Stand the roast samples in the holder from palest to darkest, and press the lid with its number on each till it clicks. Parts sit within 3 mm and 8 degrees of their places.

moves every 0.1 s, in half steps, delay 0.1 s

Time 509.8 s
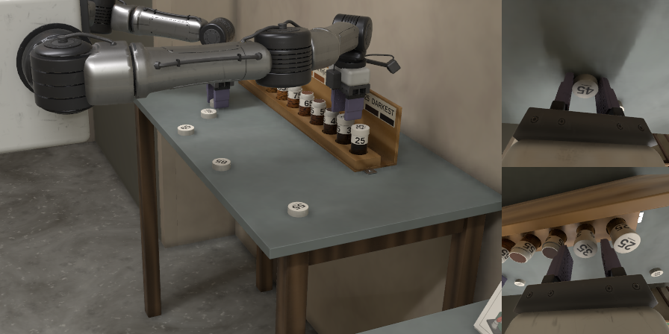C524 R553653660500600500539500408046e514599588 L480674735500600500539500408038e401620754

hold
hold
hold
R500502500
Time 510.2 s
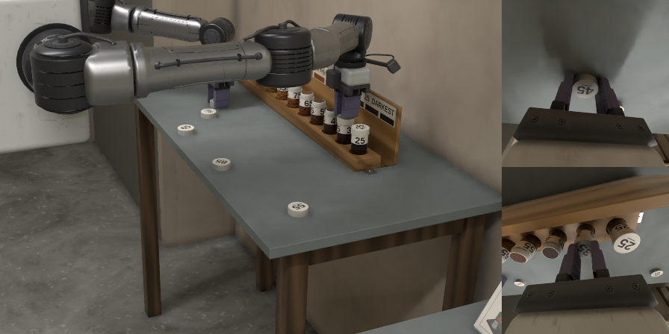C524 R553653660500600500539500408020e514599589 L480674735500600500539500408038e401620754

R498518498
R496534498
R494538496
R494550494
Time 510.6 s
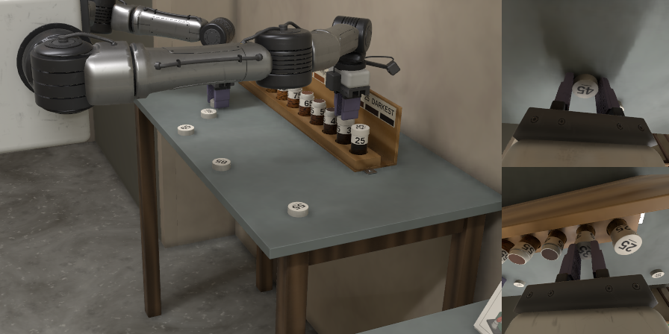C524 R553654660500600500539500408020e515600588 L480674735500600500539499408038e401620754

R494552494
R494546494
R498524498
R500502500
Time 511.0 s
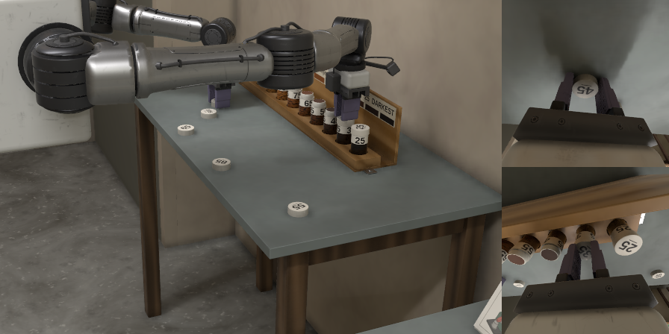C524 R553654660500600500539500408020e515600588 L481674735500600500539499408038e401620754

R500496500
hold
hold
hold
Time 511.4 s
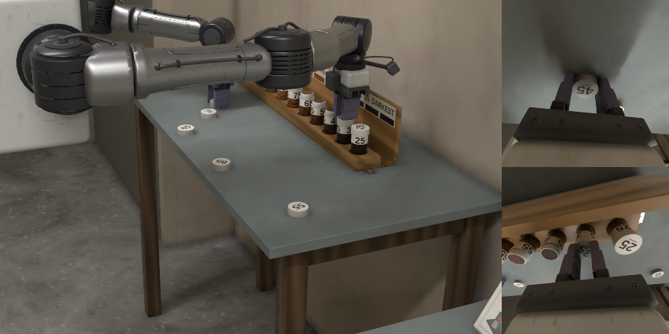C524 R553654660500600500539500408020e514600588 L480674735500600500539499408038e401620754

R500492498 L502488498
R498484494 L506474494
R492480478 L518460484
R484482460 L532456472
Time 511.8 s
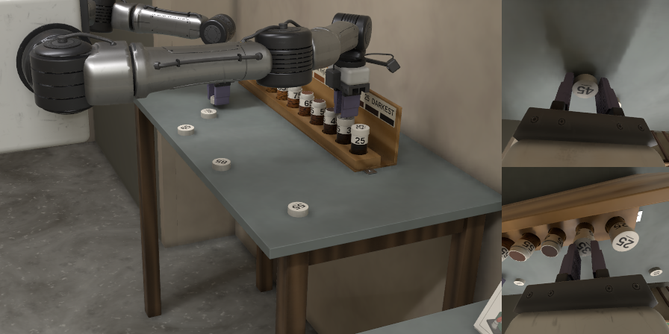C524 R552651658500600500539500408020e515598586 L481670734500600500539500408038e402619754

R477486436 L550456452
R469488420 L565462439
R463492406 L577466429e590492467
R459492400 L581468425
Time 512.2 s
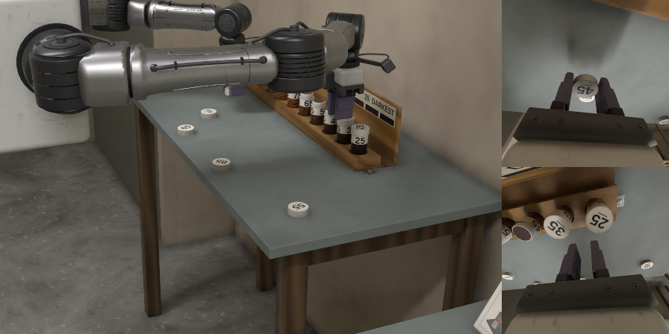C524 R546648643500600500539500408020e520595566 L494661722500600499539499408038e417618750

R459494396 L583470423
R459494396 L583474423
R457496396 L583474425
R457496396 L583476425
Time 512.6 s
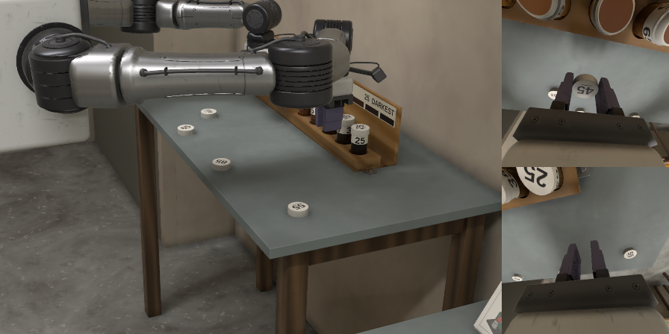C524 R538647622501600500539500408020e519593542 L511656707500600499539500408038e436617739

R457498396e475494396 L583478423
R459498398e469494398 L583480423
R461496402e465496406 L583482423
R463496410e461496410 L581484425
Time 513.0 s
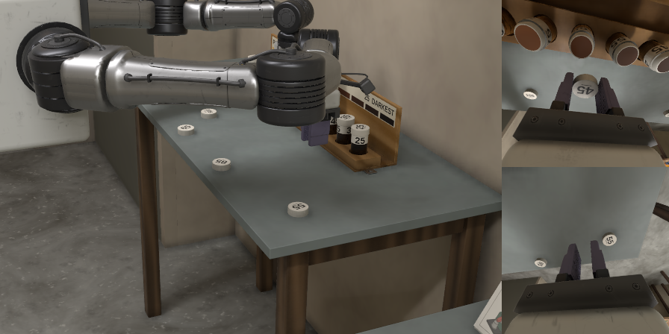C524 R530646601500600500539500408020e513593521 L529651691500600499539500408038e454614723

R469498426 L577486429
R478498446 L573488435
R488498468 L558488446
R494498486 L542490460
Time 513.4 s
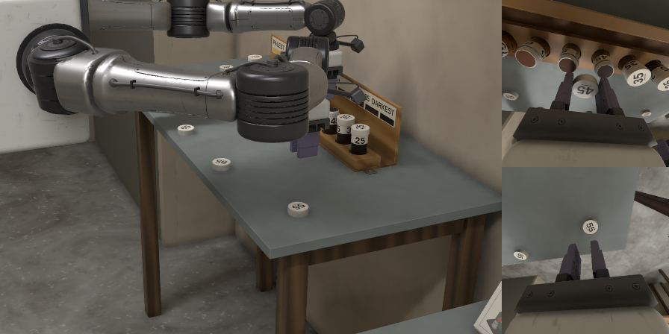C524 R525646588500600500539500408020e507592509 L544648677500600499539500408038e466610703

R498500496 L524492478
L512494490
L506496498
hold
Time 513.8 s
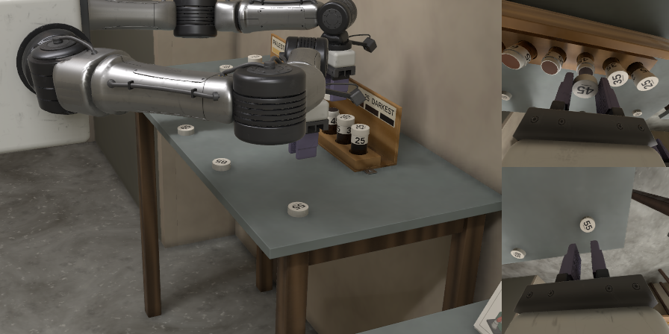C524 R524646588500600500539500408020e507592508 L547647674500600500539500408038e469608698

hold
hold
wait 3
L500518500e498500502
L500534500e502510498
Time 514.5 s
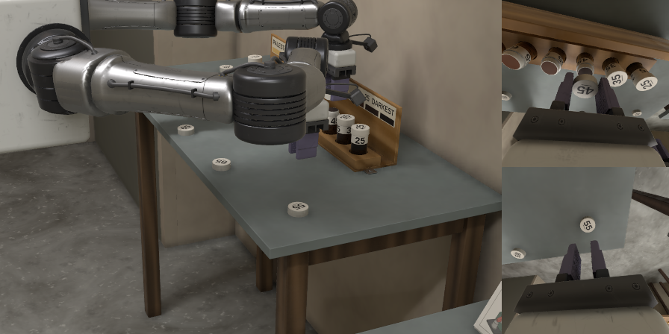C524 R525646588500600500539500408020e507592508 L547648674500600500539500408038e469608698

L500542502
L500538500
L502526500
L502518500502500500510
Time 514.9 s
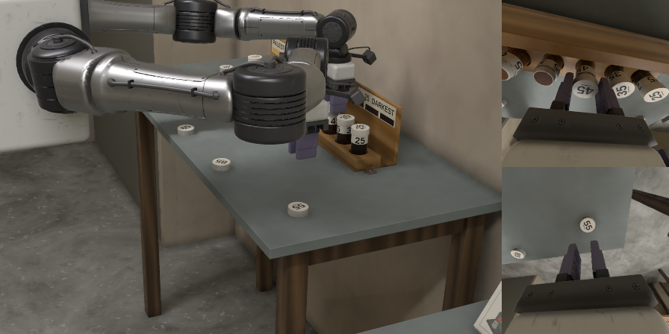C524 R524646588500600500539500408020e507592508 L547656674500600499539499408038e469611697

L500508500
hold
hold
hold
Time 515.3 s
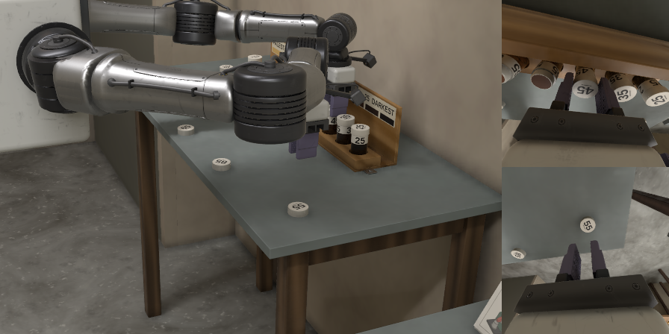C524 R525646588500600500539500408020e507592508 L547657674500600500539500408047e469612697

hold
L500496500
L500484500
L498472500
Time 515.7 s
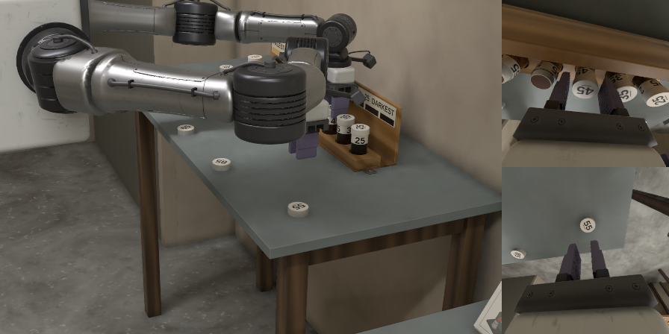C524 R524646588500600500539500408020e507592508 L547656674500600500539500408048e469611697

L500476500
hold
hold
L500500500500500500472
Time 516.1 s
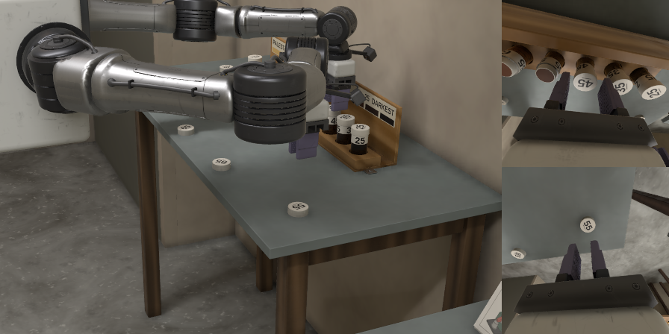C524 R524646588500600500539500408020e507592508 L547653674500600500539500408048e469610697

hold
hold
hold
hold
hold
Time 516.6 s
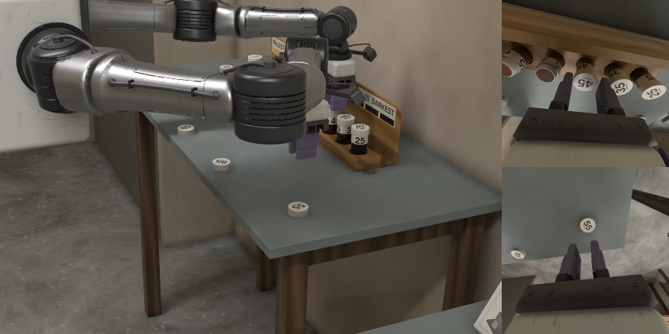C524 R524646588500600500539500408020e507592508 L547653674500600500539500408031e469610697

hold
hold
L498504500
L496518500
L496532500
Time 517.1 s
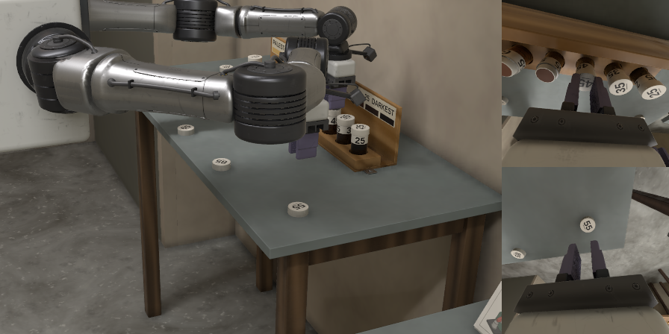C524 R525646588500600500539500408020e507592508 L547653674500600500539500408020e469611698

L494538500
L492550500
L492552500
L494546500
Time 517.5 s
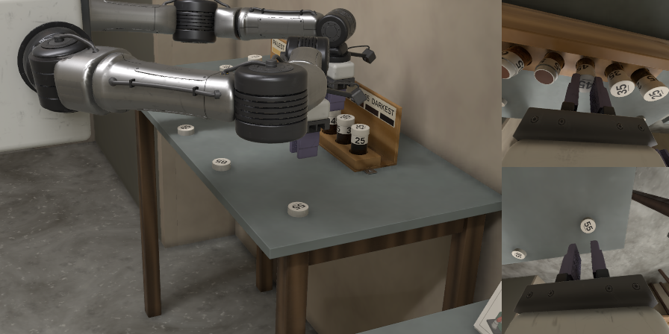C524 R525646588500600500539500408020e507592508 L547654674501600500539500408020e468612699

L498524500
L500502500
L502496500
hold
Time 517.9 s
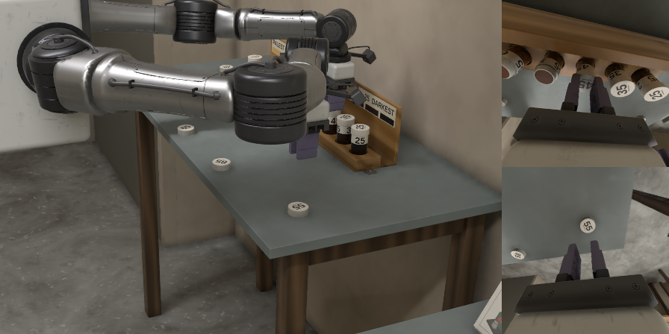C524 R524646588500600500539500408020e507592508 L547654674500600500539500408020e469611697

hold
hold
R498514498500500498533 L498492498500500500533
R496530496502500496500 L494484496
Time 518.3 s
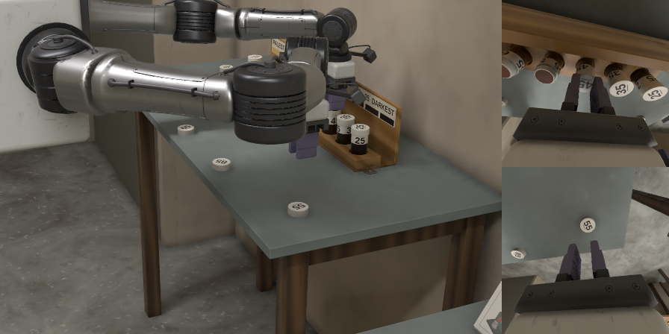C524 R525646588500600500539500408020e507593508 L547653674500600500539500408020e469611697

R492554494504500492500 L480482490e492490524
R490572492504500490500 L466488482
R488580490504500490500 L446498470
R490572492504500490500 L430506459
